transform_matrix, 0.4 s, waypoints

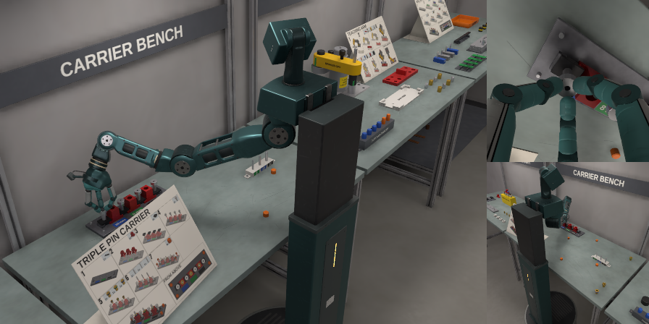R 516 426 88, 0 0 -100, 11 -99 0, 14, tips 0 -15 152, 13 8 152, -14 8 152. Base. Camera -882 1165 1174, 59 -62 -52, -73 -69 -1
matrix: 0.994 0.110 0.000 0.516 0.110 -0.994 0.002 0.426 0.001 -0.002 -1.000 0.088; gripper: 0.014; thumb: 0.000 -0.015 0.152; index: 0.013 0.008 0.152; middle: -0.014 0.008 0.152
base: 0.000 0.000 0.000

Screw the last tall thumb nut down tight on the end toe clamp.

matrix: 0.827 -0.563 0.000 0.516 -0.563 -0.827 0.002 0.426 -0.001 -0.002 -1.000 0.084; gripper: 0.015; index: 0.014 0.008 0.152; middle: -0.013 0.007 0.153
